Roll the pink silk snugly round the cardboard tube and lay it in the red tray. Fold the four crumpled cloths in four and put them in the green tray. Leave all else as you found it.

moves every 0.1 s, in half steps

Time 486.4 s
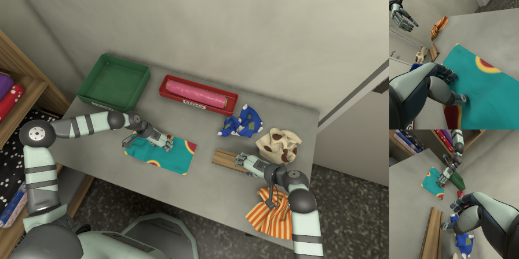C566 R542702304480597516426474562039t512514605i518566605m503566606r489565602e566660213 L462736335500600500406500534045t513489605i518432606m503431606r489431602e383657316

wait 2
L498500500
L498504500
L498506500
L498506500
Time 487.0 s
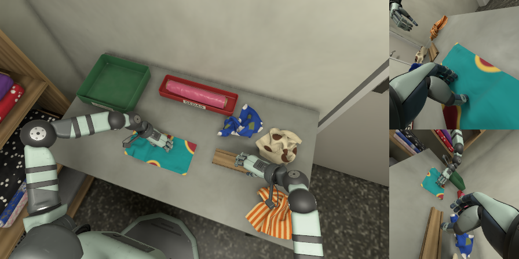C566 R543702304480597516426474562039t512514605i518566605m503566606r489565602e566660213 L462737335500600500406500534045t513489605i518432606m503431605r489431602e383658317

L497506497
L496508499i500499500
hold
L496508499
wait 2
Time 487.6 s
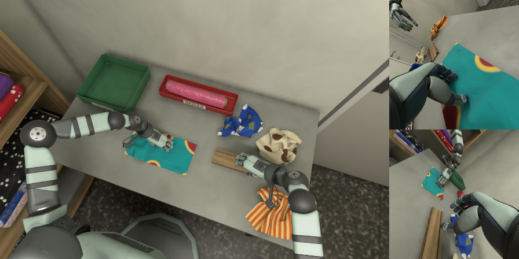C566 R542702304480597517426474562039t512514605i518566605m503566606r489565602e566660213 L462737335501600500406500534045t513490605i518432605m503432605r489431602e383658317

Lt500498500i500501500r500504500
Lt500494500i500503500m500502500r500507500
L496508499500500500500t501488499i500506500m500503500
Lt501485498i500509499m500505499
